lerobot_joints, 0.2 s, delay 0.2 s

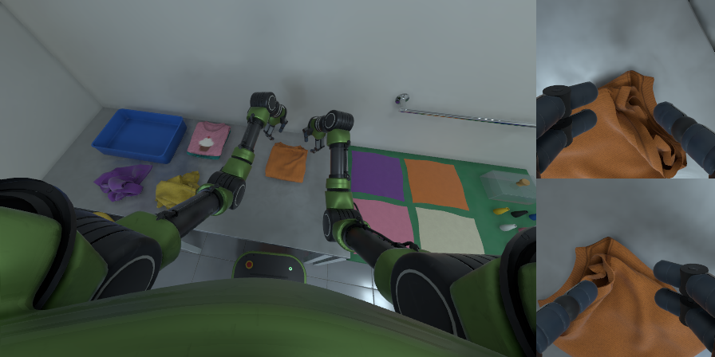R joints -3 22 93 23 -76 148, 658 -143 96, 7 4 -100, -80 -60 -8, 42, tips 0 -30 145, 12 29 147, -12 29 146. L joints -15 35 72 20 -71 147, 709 22 98, 4 1 -100, 69 -72 2, 42, tips 0 30 145, 12 -29 147, -12 -29 147. Torso joints 598. Base. Head 5 62. Camera 99 5 784, 46 4 -88, 9 -100 0
{"right_j1.pos": -3.2, "right_j2.pos": 21.9, "right_j3.pos": 92.7, "right_j4.pos": 23.1, "right_j5.pos": -75.8, "right_j6.pos": 148.4, "right_grip.pos": 33, "right_thumb_x.pos": 0.0, "right_thumb_y.pos": -30.1, "right_thumb_z.pos": 145.2, "right_index_x.pos": 11.5, "right_index_y.pos": 29.0, "right_index_z.pos": 146.9, "right_middle_x.pos": -11.5, "right_middle_y.pos": 29.3, "right_middle_z.pos": 146.3, "left_j1.pos": -14.7, "left_j2.pos": 35.4, "left_j3.pos": 71.8, "left_j4.pos": 19.9, "left_j5.pos": -70.5, "left_j6.pos": 147.2, "left_grip.pos": 33, "left_thumb_x.pos": 0.0, "left_thumb_y.pos": 29.9, "left_thumb_z.pos": 145.3, "left_index_x.pos": 11.5, "left_index_y.pos": -28.9, "left_index_z.pos": 146.6, "left_middle_x.pos": -11.5, "left_middle_y.pos": -29.1, "left_middle_z.pos": 146.7, "t1.pos": 597.6, "forward.pos": 0.0, "left.pos": 0.0, "turn_left.pos": 0.0, "pan.pos": 5.1, "tilt.pos": 62.0}

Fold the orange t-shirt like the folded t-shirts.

{"right_j1.pos": -0.8, "right_j2.pos": 15.2, "right_j3.pos": 102.2, "right_j4.pos": 31.5, "right_j5.pos": -81.9, "right_j6.pos": 137.2, "right_grip.pos": 33, "right_thumb_x.pos": 0.0, "right_thumb_y.pos": -30.2, "right_thumb_z.pos": 145.2, "right_index_x.pos": 11.5, "right_index_y.pos": 29.1, "right_index_z.pos": 146.8, "right_middle_x.pos": -11.5, "right_middle_y.pos": 29.4, "right_middle_z.pos": 146.2, "left_j1.pos": -15.9, "left_j2.pos": 36.0, "left_j3.pos": 71.3, "left_j4.pos": 23.5, "left_j5.pos": -75.8, "left_j6.pos": 136.4, "left_grip.pos": 33, "left_thumb_x.pos": 0.0, "left_thumb_y.pos": 29.6, "left_thumb_z.pos": 145.2, "left_index_x.pos": 11.5, "left_index_y.pos": -29.1, "left_index_z.pos": 146.6, "left_middle_x.pos": -11.5, "left_middle_y.pos": -29.2, "left_middle_z.pos": 146.6, "t1.pos": 597.6, "forward.pos": 0.1, "left.pos": 0.0, "turn_left.pos": 0.0, "pan.pos": 5.1, "tilt.pos": 62.0}
